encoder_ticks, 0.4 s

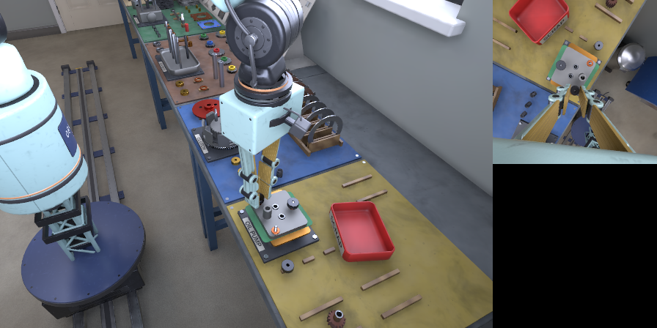R joints 48 40 106 0 34 21, 540 -556 88, 0 0 -100, -93 -37 0, 24. Torso joints 152. Camera 344 -944 584, 29 66 -69, 92 -40 0
2589,2507,3250,2049,2437,2286,24,152

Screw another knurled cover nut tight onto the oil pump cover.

2590,2507,3249,2051,2437,2722,18,152
